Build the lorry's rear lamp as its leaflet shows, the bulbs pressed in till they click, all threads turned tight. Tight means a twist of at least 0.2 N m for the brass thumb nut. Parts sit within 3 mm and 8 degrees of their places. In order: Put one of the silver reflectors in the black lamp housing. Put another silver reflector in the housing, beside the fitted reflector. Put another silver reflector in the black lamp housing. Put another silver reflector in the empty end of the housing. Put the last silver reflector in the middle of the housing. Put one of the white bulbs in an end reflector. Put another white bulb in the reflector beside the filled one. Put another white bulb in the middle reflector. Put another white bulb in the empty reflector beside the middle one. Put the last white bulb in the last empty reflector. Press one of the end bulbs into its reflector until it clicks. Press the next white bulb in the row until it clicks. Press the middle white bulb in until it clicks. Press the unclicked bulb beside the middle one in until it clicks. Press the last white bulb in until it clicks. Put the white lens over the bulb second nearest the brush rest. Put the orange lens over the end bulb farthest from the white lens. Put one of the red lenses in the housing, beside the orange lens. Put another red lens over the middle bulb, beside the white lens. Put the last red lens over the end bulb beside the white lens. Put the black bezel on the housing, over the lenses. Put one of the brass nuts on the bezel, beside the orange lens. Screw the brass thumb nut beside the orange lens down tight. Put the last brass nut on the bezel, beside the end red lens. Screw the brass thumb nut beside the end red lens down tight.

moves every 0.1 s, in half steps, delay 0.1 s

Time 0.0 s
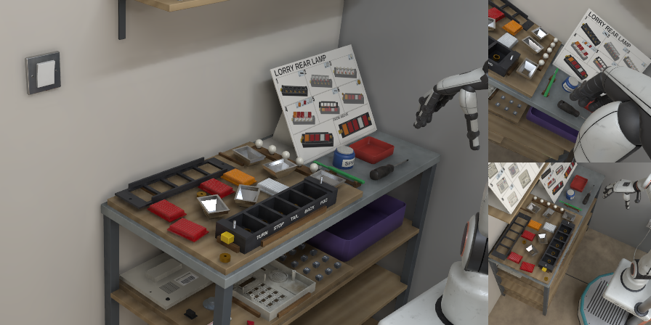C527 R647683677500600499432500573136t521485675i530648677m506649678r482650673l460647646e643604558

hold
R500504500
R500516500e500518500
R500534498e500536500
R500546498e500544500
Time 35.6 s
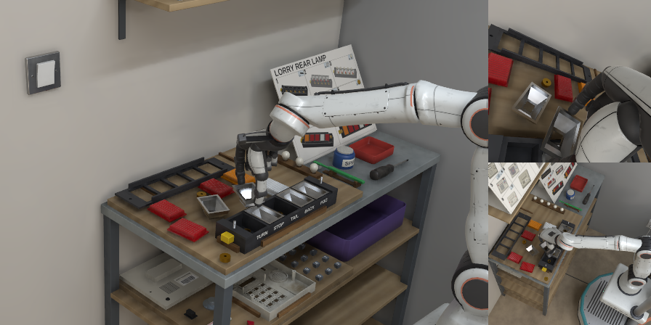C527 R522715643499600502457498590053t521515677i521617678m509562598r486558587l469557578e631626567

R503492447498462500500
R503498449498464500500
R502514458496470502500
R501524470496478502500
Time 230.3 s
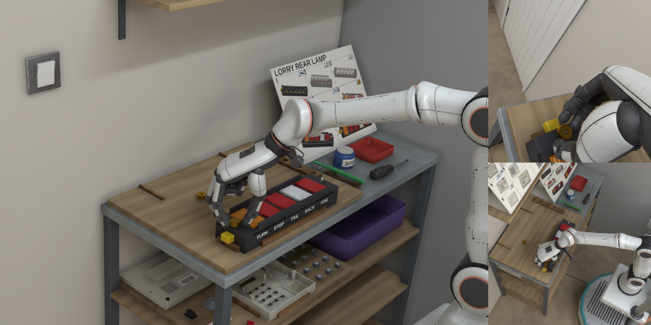C527 R514721618501600500400501502027t523543677i534591678m509591678r486557594l470556585e631626569

Rt497498500
Rt498500500i500498500m500498500
Rt499506500i500492500m500492500
Rt499501500i500498500m500499500
Rt500509497i499497498m500496497r500500498l501500498
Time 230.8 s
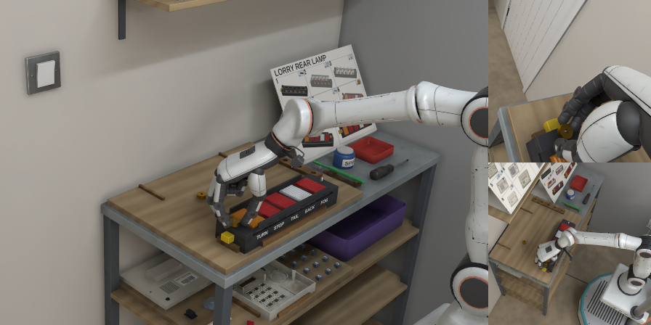C527 R515721618501600500400501502020t522547676i534587678m509588679r486557594l470556585e631626569

Rt502519493i498492496m499491495r500500496l501500496
Rt503529489i498486495m499485493r500500496
Rt502524491i498488496m499487495r500500496l501501496
Rt501517495i498491498m500490497r499500496l501501496
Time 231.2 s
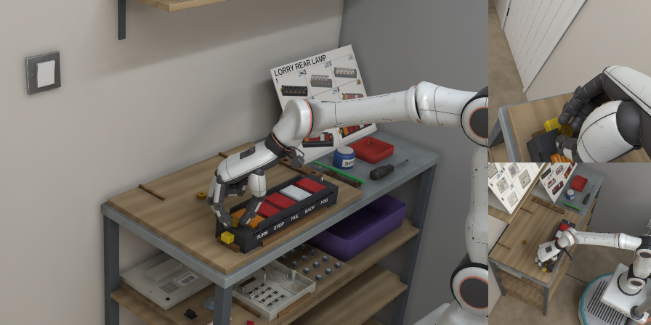C527 R515722618501600500400501502015t522550675i534586677m508587677r486557590l470556581e631626569

Rt501520493i498490497m500489496r499500496
Rt501517494i499491497m500491496r500501496l500501497
Rr500501496l500501497
Rr500501496l500501497
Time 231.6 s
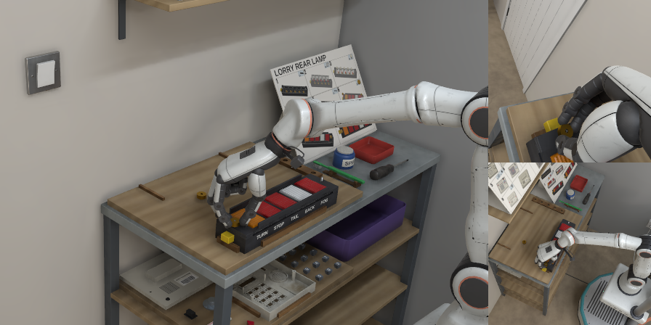C527 R515721618501600500400501502015t522550675i534586677m508587677r486557584l470557576e631626569

Rt501520493i498490497m500489496l500501497
R502496500t502523491i497489496m500488495r499502498
R502494500t502526490i497487496m500486494r499502498l500501499
Rl500501499
Rt501523492i498488496m499488495r500502498
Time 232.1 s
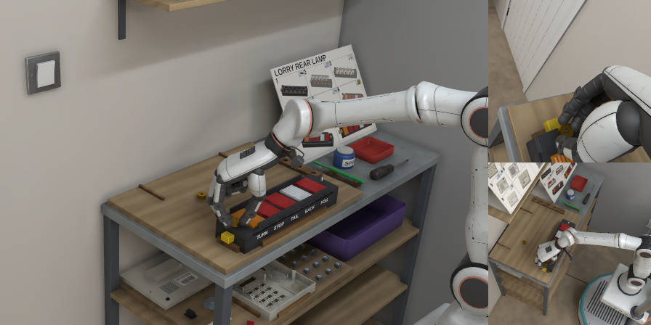C527 R515721618501600500400501502015t522550675i533586677m509587677r486559580l469559573e631626569

Rt502526490i498487495m499486494r500502499
hold
R502496502500506502500
R500494502500522502500
R502494500500534500500
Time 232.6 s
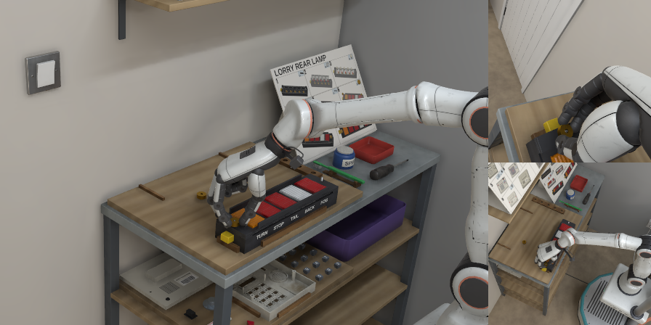C527 R514721618501600499400501506015t522550675i533586677m509587677r486561579l469560572e631626569

R502496500500536500500
R502496500502536500500
R502494502502534500500
R502494502502534500500
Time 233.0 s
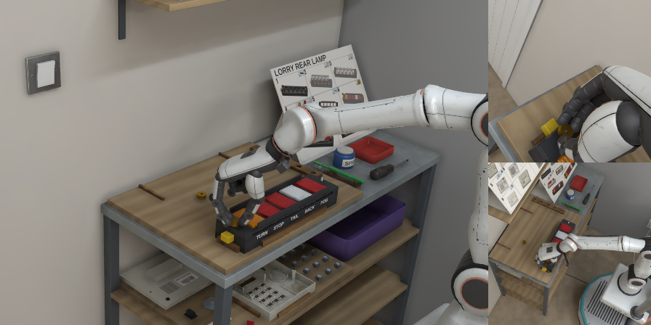C527 R514721617501600499406501533013t518551675i534585677m509586677r486561579l469560572e634625566

R502496502500536500500
R502496502500536500500t508525490
R502496502502536500500
R504496502502536500500t510526491
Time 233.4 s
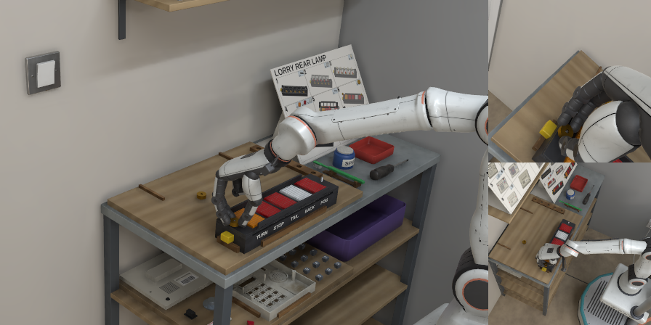C527 R514721617500600499417501556013t517551674i534584676m509586677r486561579l469560572e635625564

R504496502502536500500
R502496502500536498500
R502496502500538498500t511525490
R502496502500538498500
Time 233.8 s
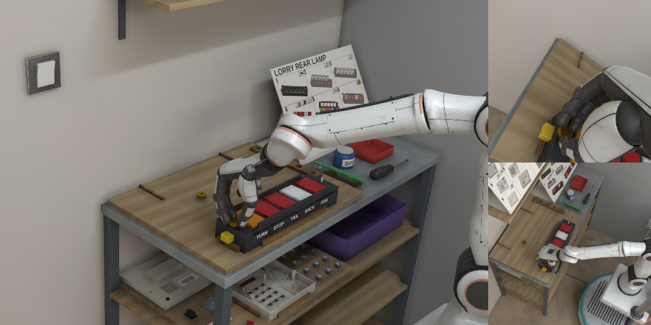C527 R514721617500600499435501576013t516551675i534584676m509587677r486561579l469560572e634625564

R504496502502538500500t512526490m499486493
R504496504502532500500
hold
R504500502500506498500t513525490
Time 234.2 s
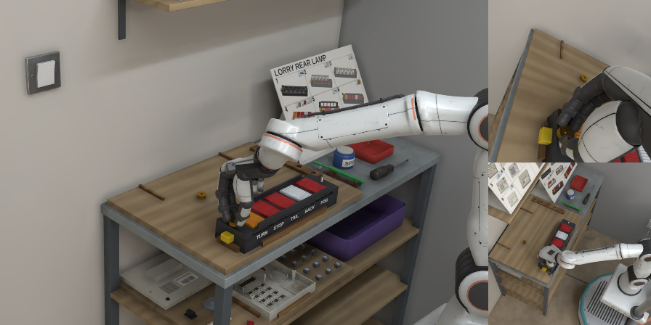C527 R514719618499600500455499589002t521558673i533579675m508584676r486561579l469560572e630626564

Rt503517493i499495498m500490496
hold
R504510500500498498500t503515494i499495499m500491496r500500501l501499501
R504510500498494498500t502504499i500501501m500497499r500498505l501499502
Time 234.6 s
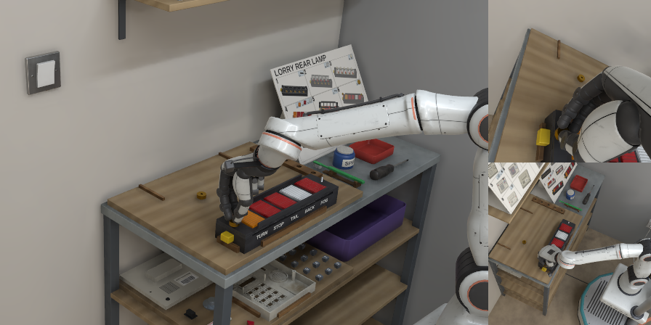C527 R514719618499600500455499589002t521558673i533579675m508583676r486561579l469560572e630626564

R504510500498488498500t500490503i500509503m501505501r500495508l501499506
R506510499500482498500t500484504i501512503m501508502r500497511l501498507
R506510499500476498500t500481504i501513503r500499508
R508508497498470498500t499480504r500501505l500499502
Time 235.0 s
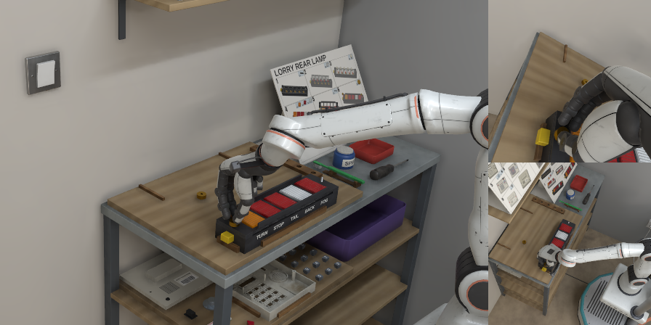C527 R514719618500600501445499584013t522555673i533589678m509589677r486557590l470557579e631626564

R508508497498466498500t499480504i500501500l500500502
R504498500498464500500t500496501l500500502
R504498500498464500500t500504500i500499500r500500501l500500502
R504498502498464500500t500506499l500500502
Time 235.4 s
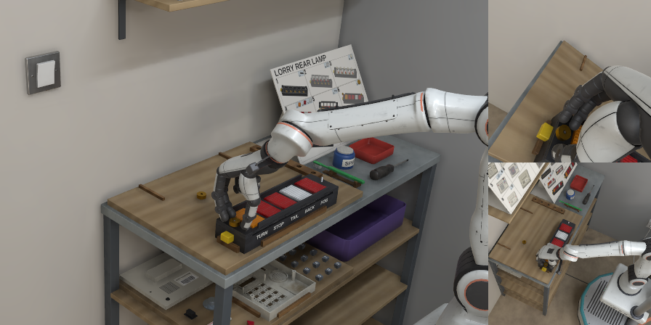C527 R514720618501600500426501567034t521536677i533592678m509591678r486558593l469557582e634625564

R504498502498464502500
R504500502498464502500l501499501
R504502502500464500500l501499501
R502500502500466500500
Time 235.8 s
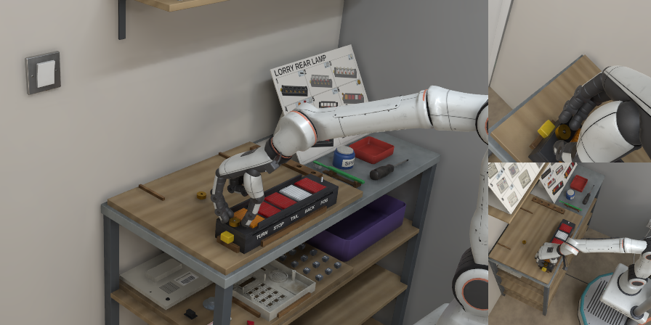C527 R515720618501600500410501544028t521542677i533591678m509591678r486557594l470556584e635625564

R502500500498466502500
R502502500496464502500
R502504502498464500500
R502504502498466500500
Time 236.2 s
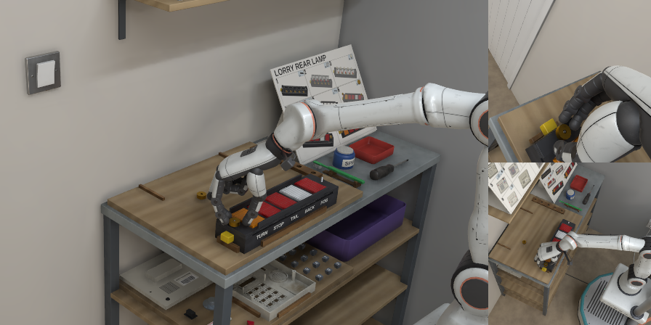C527 R514720618501600500402501519028t521542676i533591678m509591678r486557594l470556584e633625566

R502502500498472500500
R502502500498486500500
hold
hold
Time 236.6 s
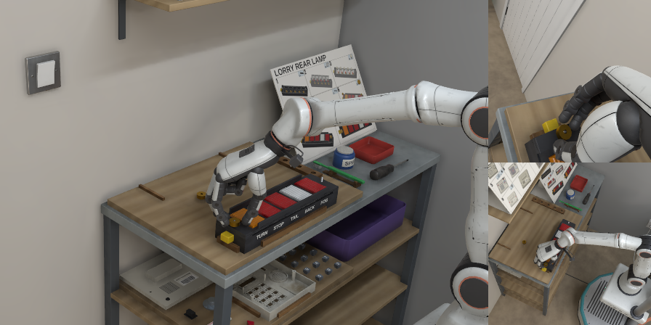C527 R514721618501600500400501502027t522543676i533591678m509591678r486557594l470556584e631626569

R502502500
R502504500t498498501
R502504502
R502502502
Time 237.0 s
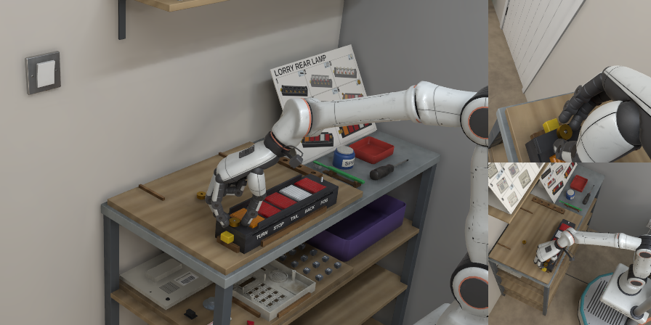C527 R514721618501600500400501503026t523544676i533591678m509591678r486557594l470556584e630626569

Rt497497500
Rt497496500
Rt498501500i500497500m500497500
Rt498508500i500491500m500492500
Rt499504499i500497499m500498499
Rt501515495i499492497m499494497r500500496l500500498
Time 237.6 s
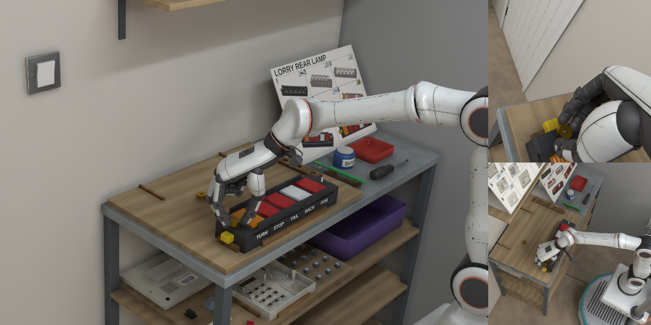C527 R514721618501600500400501503018t521547677i534587679m509586678r486557594l470556584e630626569

Rt503526490i498487495m499489494l501500496
Rt502521493i498488496m499491496r500500496l501501496
Rt502520493r500500496l501501496
Rm500493497r500500496l501501497
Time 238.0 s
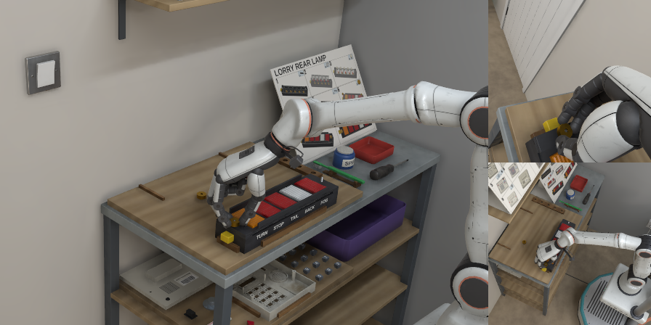C527 R514722618501600500400501503014t522550675i534587677m508584676r486557589l470557579e630626569

Rm500492497r500501496l500501497
Rt503523491i497487495m500491496r500501496l500501497
Rt502517495i498490497m500494498r499501496l500501497
Rr499501496l500501497
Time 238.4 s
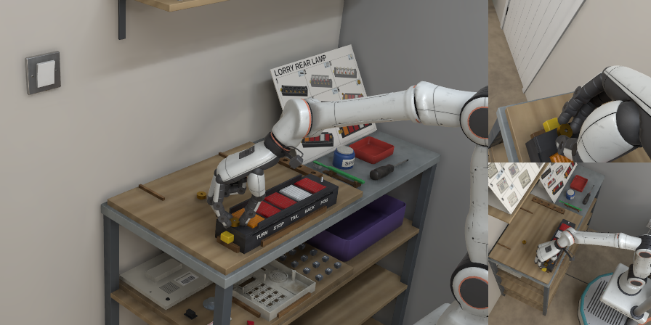C527 R514722618501600500400501503014t522550675i534587677m509584676r486558584l470558576e630626569

R502498500500504502500t502520493i498489496m500493497l500501497
R502496500500518500500r500502498l500501498
R502494498500530500500t503521492i498488496m499492496r500502498
R502494500500536500500t503518494i498489497m499492497
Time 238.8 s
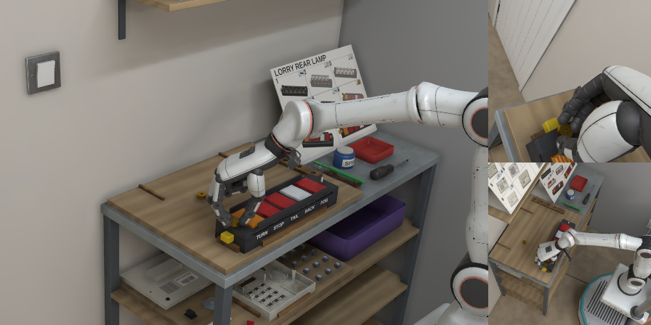C527 R514722618501600499401501515015t520550675i534586677m509585676r486560580l469559572e632626567

R502494500502536502500t505521492i498488496m499490496r499501499
R502494500502536502500t506524491i497487495m500488495
R502494500502536500500t508527490i497486495m500487494
R502494498500536500500
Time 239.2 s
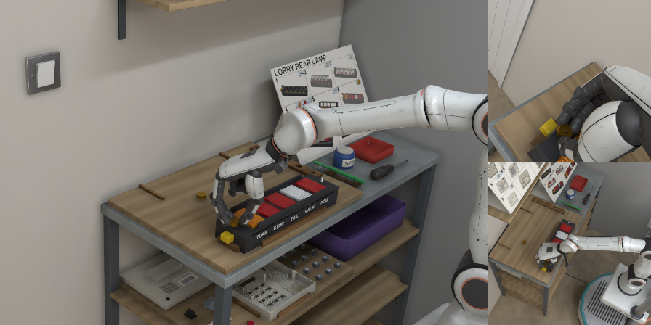C527 R514721618501600499407501538014t517550675i534586677m508585676r485560579l469559572e634625565

R500494496500536500500t509528490i497484495m500488495
R500494496502536500500t511528490
R500494498502536498500
R502496498502536498500
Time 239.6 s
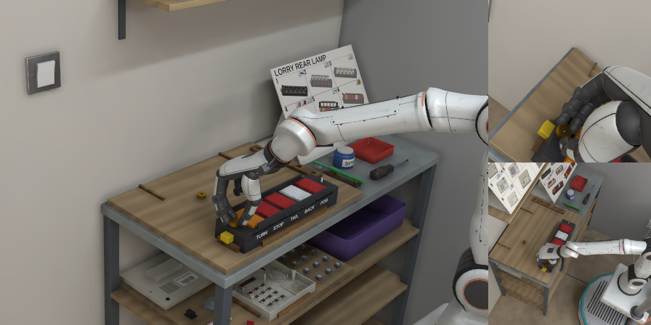C527 R514721618500600499421501561012t515551675i535585677m509584676r485561579l469559572e635625564

R500496498502536500500t514528489
R500496498500536500500
R500496498500536498500t517528489m499487494
R502498500502536498500
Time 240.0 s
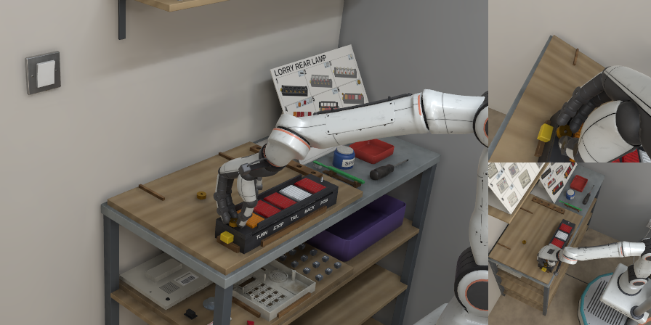C527 R514721617500600499442501582012t518552674i535584677m509586677r485561579l469559572e632625564

R502500502502534500500t513526490i496485494m498484492
R504508500500520498500t502517493i498492497m499489495
Rt502519493m499488495r500501500
hold
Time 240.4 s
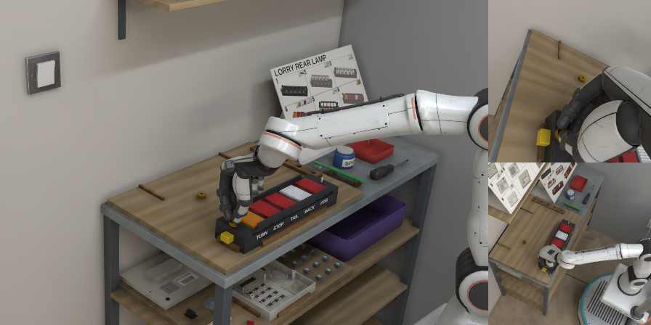C527 R514719617499600500455500589001t522559673i533578675m508584676r485561579l469559572e630626564

hold
R504510502500496498500t503517493
R504510502500490498500t502507497i499499499m500494497r500499502l501498503
R506510501500484498500t500492502i500508502m501503500r500497509l501498504
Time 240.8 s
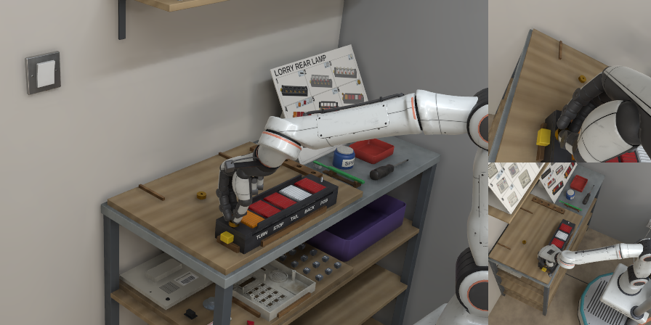C527 R514719617500600500453500588001t522559673i533578676m508583677r485561580l469559572e630626564

R506510501500478498500t499484503i501512502m501507501r500497512l501498507
R506508501500472498500t499481504i501513503m501508502l500498505
R506506501498466498500t498479504m500505501r500499504l500499503
R508506499498464500500t498480504i500502500r500500502l500500502
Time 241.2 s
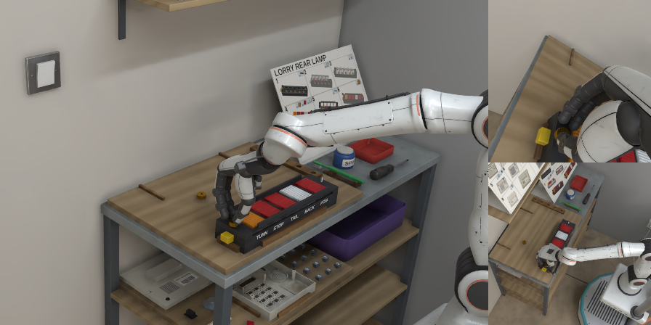C527 R514720618501600500438501578023t522547675i534591678m509591678r486557592l469556580e632625564

R504498502500464502500t500496501i500499500r500500502l501500502
R506498501500464500500t500504500l501500502
R504498502498464500500l501500503
R504498502498464500500
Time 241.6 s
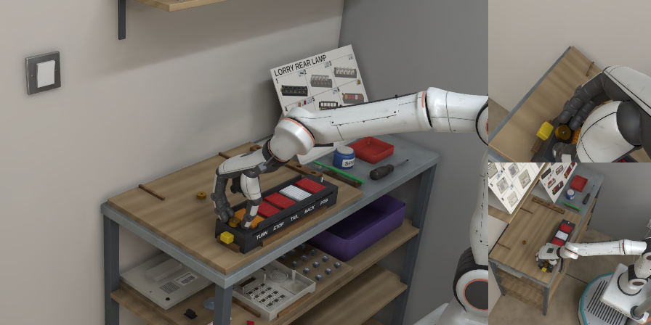C527 R514720618501600500419501558031t521539677i534591678m509591678r486557594l470556582e635625564

R504500504500466502500t500502500
R502500504500466502500
R504500502498464500500l500499501
R502500502498464500500
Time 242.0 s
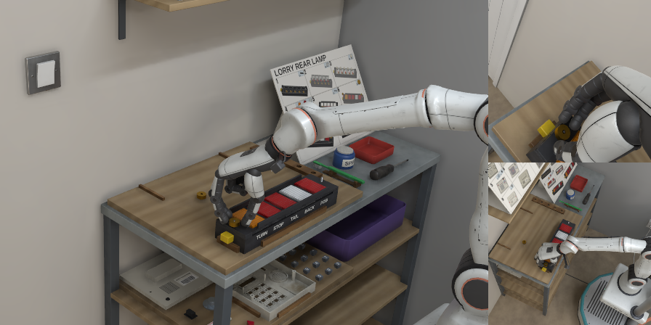C527 R514720618501600500405501532028t521542677i534591678m509591678r486557594l470556584e634625565

R502502502498464500500
R502504502498464500500
R502504500498466502500
R502504500498478502500
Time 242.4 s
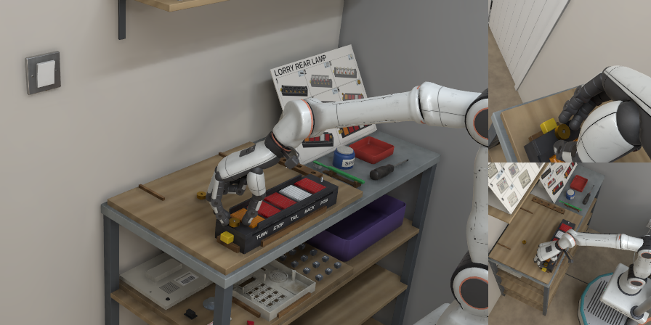C527 R514720618501600501400501506028t521542677i534591678m509591678r486557594l469555585e631626568

hold
hold
hold
R502508498t499500499
R502512498
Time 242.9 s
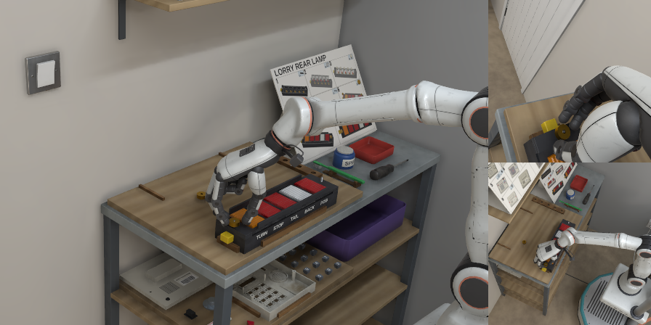C527 R514720618500600500400500503028t521542677i534591678m509591678r486557594l469555585e631626569

hold
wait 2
Rt500503501i500494500m500495500
Rt500509501i500489500m500489500
Rt500511501i500494500m500494500
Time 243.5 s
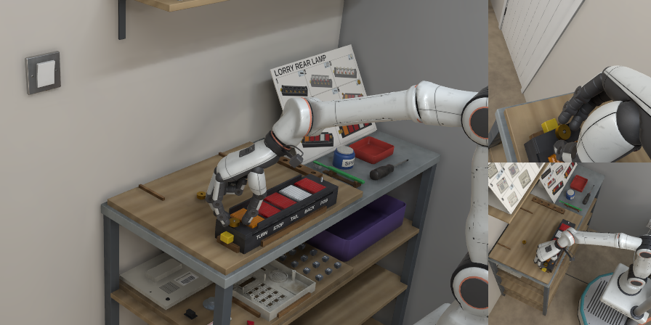C527 R514720618501600500400501503025t521542677i534588679m509588678r486557594l469555585e630626569

Rt500507500i499500499m500495500
Rt501505498i499493498m500497499
Rt502514495i498488497m500493497r500500496l501501497
Rt502522492i497484496m499489495l501501496
